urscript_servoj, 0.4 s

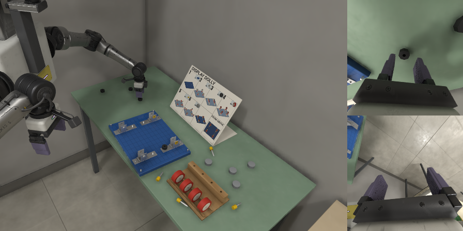R joints 97 77 -71 138 112 -106 65, 311 -323 473, 0 0 -100, 0 -100 0, 94. L joints 9 68 -35 89 67 -66 11, 384 540 56, 1 0 -100, 1 100 0, 45. Torso joints 482. Base. Camera 710 -853 1052, -5 77 -63, 99 12 6
servoj([1.6988, 1.3352, -1.2305, 2.4121, 1.9469, -1.8517, 1.1344]) # right
rq_move(0) # right
servoj([0.1578, 1.1893, -0.6042, 1.5542, 1.1686, -1.1562, 0.2005]) # left
rq_move(133) # left
set_torso([0.482])
set_base([0.000, 0.000, 0.0000])

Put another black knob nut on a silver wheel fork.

servoj([0.1651, 1.1789, -0.6162, 1.5467, 1.1556, -1.1541, 0.1537]) # left
set_base([0.000, 0.000, -0.0001])
